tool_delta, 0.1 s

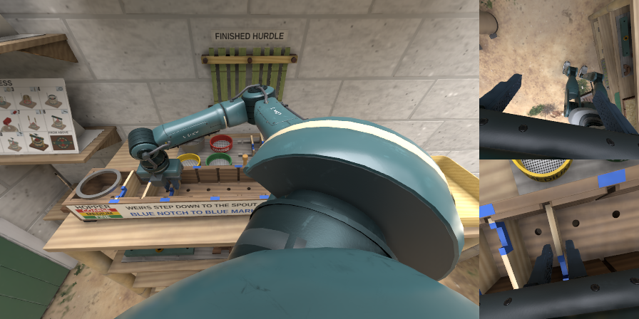R -226 451 370, 0 98 20, 100 -1 3, 21. L -435 78 -191, 0 100 0, 51 0 86, 110. Base. Head -59 42. Camera 544, 0 67 74, 100 0 0

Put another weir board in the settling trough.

R512505464501500495500 L500500500 B500500500
